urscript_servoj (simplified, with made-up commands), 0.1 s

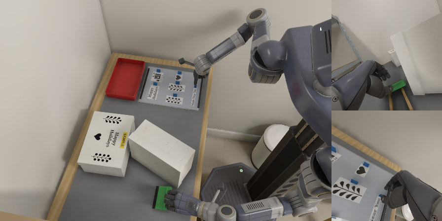R joints 107 83 -124 109 47 -78 138, 225 -507 57, 13 13 -98, -48 -86 -17, 7, tips 15 31 124, 15 63 126, 6 43 75, -10 40 66, -21 39 59. L joints -13 -7 13 99 61 -40 -50, 485 74 82, 39 -46 -80, -77 31 -56, 20, tips 15 -29 125, 21 -64 126, 4 -65 125, -12 -65 122, -28 -67 109. Torso joints 675. Base. Camera 587 380 1209, -12 -53 -84, -98 21 1
right: servoj([1.8612, 1.4441, -2.1625, 1.9062, 0.8209, -1.3623, 2.4170])
right: rq_move(235)
right: set_thumb([0.015, 0.031, 0.124])
right: set_index([0.015, 0.063, 0.126])
right: set_middle([0.006, 0.043, 0.075])
right: set_ring([-0.010, 0.040, 0.066])
right: set_little([-0.021, 0.039, 0.059])
left: servoj([-0.2189, -0.1263, 0.2202, 1.7273, 1.0637, -0.6934, -0.8790])
left: rq_move(201)
left: set_thumb([0.015, -0.029, 0.125])
left: set_index([0.021, -0.064, 0.126])
left: set_middle([0.004, -0.065, 0.125])
left: set_ring([-0.012, -0.065, 0.122])
left: set_little([-0.028, -0.067, 0.109])
set_torso([0.675])
set_base([0.000, 0.000, 0.0000])

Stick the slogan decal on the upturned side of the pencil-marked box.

right: servoj([1.8598, 1.4355, -2.1688, 1.9048, 0.8115, -1.3621, 2.4233])
right: rq_move(236)
right: set_thumb([0.015, 0.031, 0.125])
left: set_index([0.021, -0.064, 0.125])
set_base([0.000, 0.000, -0.0003])
